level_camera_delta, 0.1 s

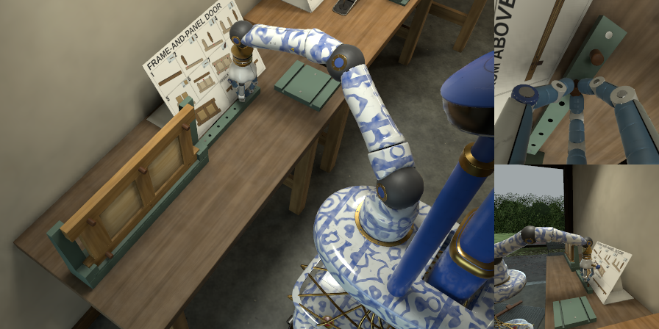R -9 1188 1105, 0 100 0, 82 0 -57, 7, tips 0 -12 146, 9 5 146, -11 6 146. Base. Camera 1242, 0 82 57, 100 0 0

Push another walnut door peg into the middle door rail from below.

R499478498504501502505t500519489i476486481m524485482 B500500500
